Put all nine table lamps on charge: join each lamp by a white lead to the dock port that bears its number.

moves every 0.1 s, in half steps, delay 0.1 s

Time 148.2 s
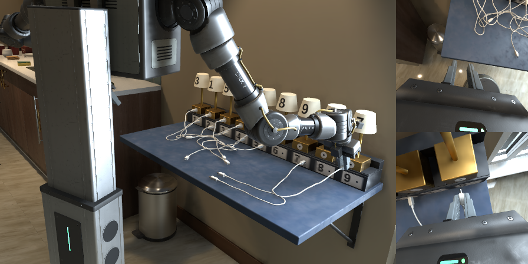C520 R636632543534589529565500424012e551579493 L413604636545582535561500421025e319528614

R520496504
R523494508
R519498510
R517500513
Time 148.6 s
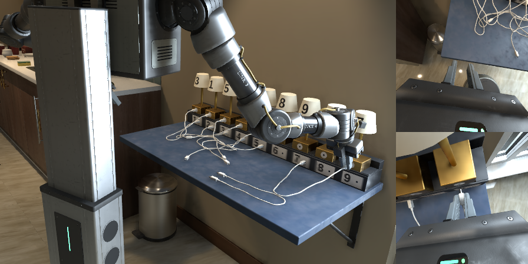C520 R639631543534589529565500424012e553577494 L413604636545582535561500421025e319528614

R517500513
R517500515
R521502516
hold
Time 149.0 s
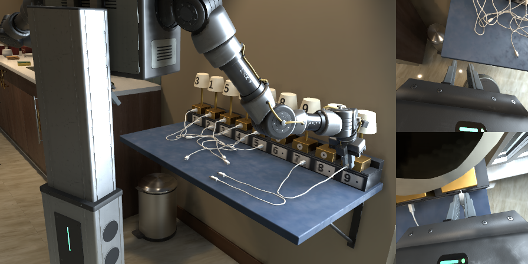C520 R641631546534590529565500424012e558574497 L413604636545582535561500421025e319528614

R515502511
hold
hold
R504502502
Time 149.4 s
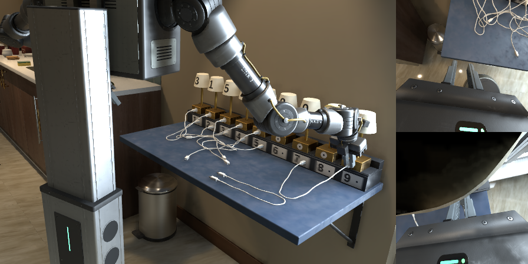C520 R642631547534590529565500424012e558574497 L413604636545582535561500421025e319528614

R498500498502500498513 L502500502
hold
R498500496 L500500500
hold
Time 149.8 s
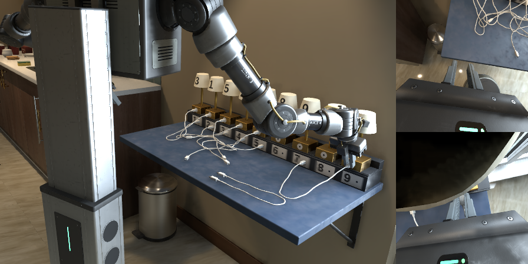C520 R642631547534589529565500424018e557575497 L414604636545582535561500421025e319528613

R496494496
R491480493
R479462484
R459458467
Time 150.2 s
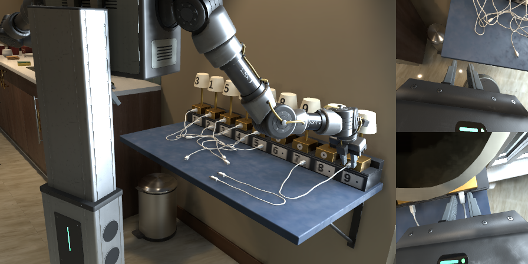C520 R641630546534589530565500424025e556575496 L413604636545582535561500421025e319528613

R440466449
R431480440
R436490443
R459498463
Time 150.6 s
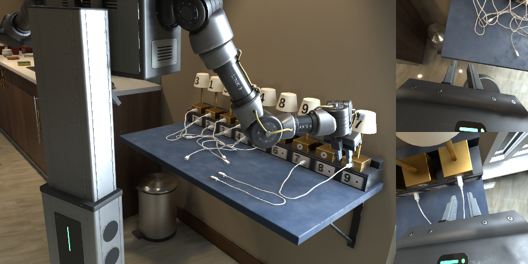C520 R631623537535589530565500424025e546582495 L413604636545582535561500421025e319528614

R483502485
R498502498
hold
hold
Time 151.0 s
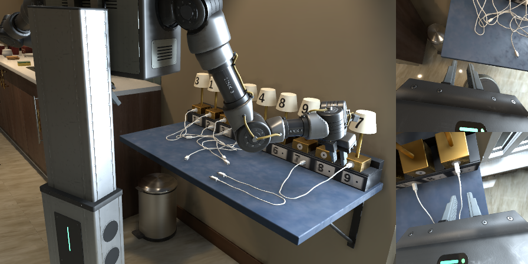C520 R626623533534589530565500424025e541584497 L414604636545582535561500421025e319528614

hold
hold
hold
R500500502
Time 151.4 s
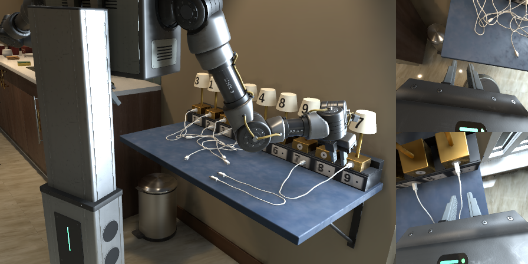C520 R626622533534589530565500424025e541584497 L413604636545582535561500421025e319528614

hold
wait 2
R500498500
R501494508500496496500
R502486520499490492500e505498490
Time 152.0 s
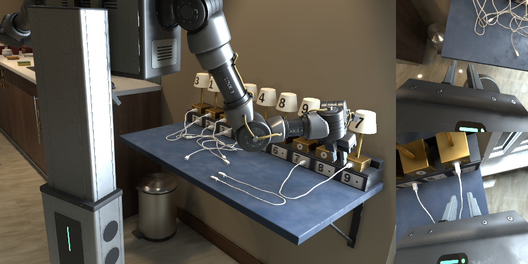C520 R626622533534589530565500424025e541584497 L413604636545582535561500421025e319528614

R503476536499482488500e511496485
R502468550497476484500e515494485
R497462568498468480500e517492483
R483460585498458476500e520492482
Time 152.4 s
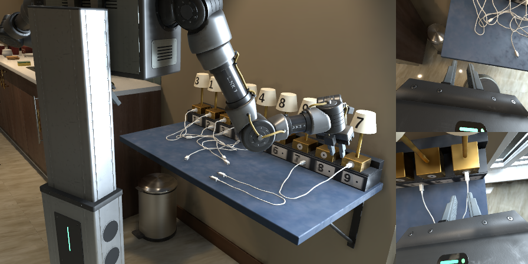C520 R627617541538586533574493433025e543584495 L413604636545582535561500421025e319528614

R466462596500450476500e522488478
R444474600498444478500e524488476
R422484602497438482500e526484474
R394500598495432484500e526484472
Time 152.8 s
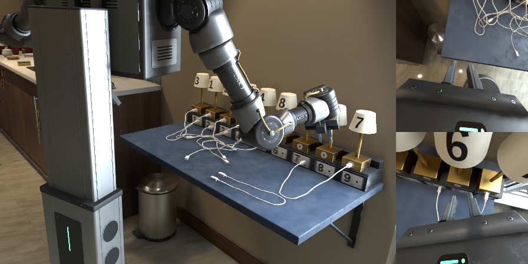C520 R617611562537580546591477467025e548581489 L413605636545582535561500421025e319528614

R369516586495428490500e524484470
R348534564492428495500e525484468
R332546541490426501500e525482468
R322558512487428507500e523482468
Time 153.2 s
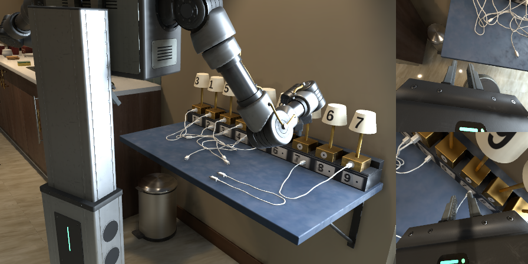C520 R593615575520581555595471508025e552579485 L413605636545582535561500421025e319528614

R325564484485434513500e521482468
R329566458483438517500e521482470
R342562439482444519500e518482471
R359554429482450519500e514486473
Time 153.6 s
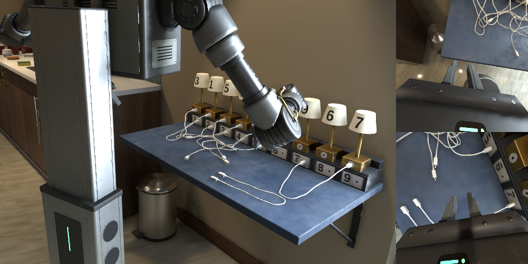C520 R555629570487588546582483554025e556575478 L413604636545582535561500421025e319528614

R380544426484458519500e512486477
R403534430487466517500e511488483
R430524442489476513500e509490487
R455514460491486507500e507494493
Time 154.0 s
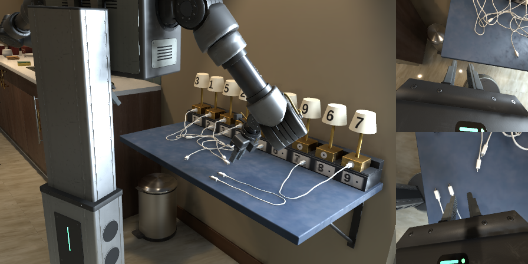C520 R537635558470589534569496572025e558573474 L413604636545582535561500421025e319528614

R478506480496492504500
hold
hold
hold
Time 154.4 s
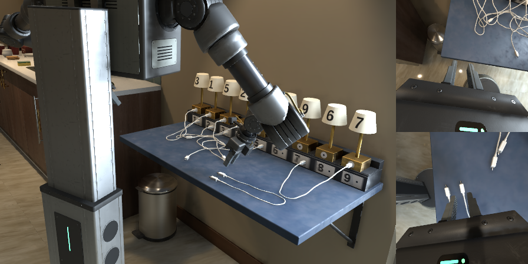C520 R532637554466589530566500575025e559572473 L413604636545582535561500421025e319528614

hold
R500504502
R491524509500498500500e501500512
R481546517e494508520
R476558520500496500500
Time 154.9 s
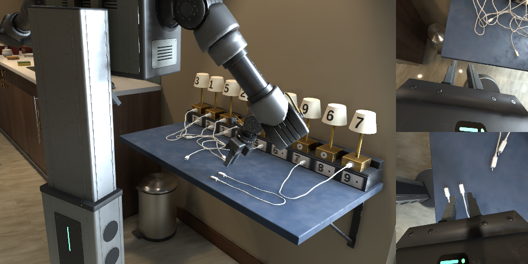C520 R532638555466589530565500576025e559572474 L413604636545582535561500421025e319528614

R478554518
R483540515500498500500
R489526507
R496510504
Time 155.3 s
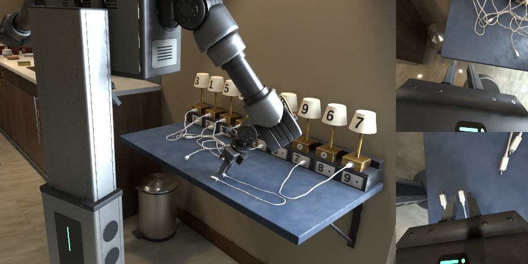C520 R528649559465589529564500577025e555576478 L413604636545582535561500421025e319528614

hold
hold
R500500500500500500475
hold
hold
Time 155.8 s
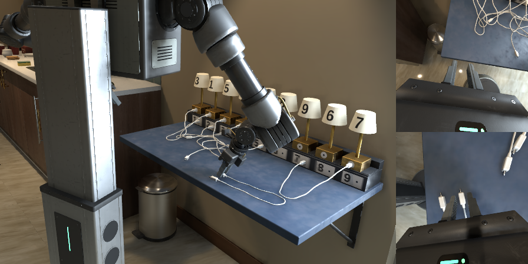C520 R527650559465589529564500577025e554577479 L413604636545582535561500421025e319528614

hold
hold
hold
R500496500
R506474498500506500500
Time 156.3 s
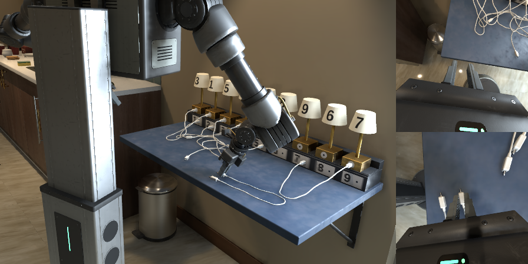C520 R527650559465589529564500577012e554577479 L413604636545582535561500421025e319528614

R514450495500512500500
R541446489500522500500
R566458483500532500500
R588474479500540500500
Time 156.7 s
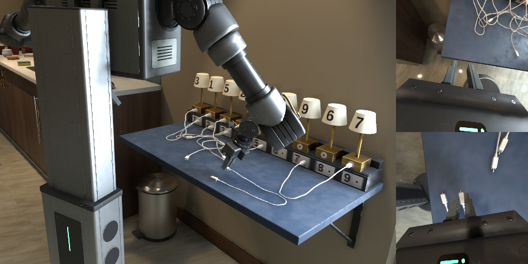C520 R532642558469589532571500570012e557574476 L413604636545582535561500421025e319528614

R592482475500542500500
R594486477500542500500
R592486477500542500500
R594486477500542500500
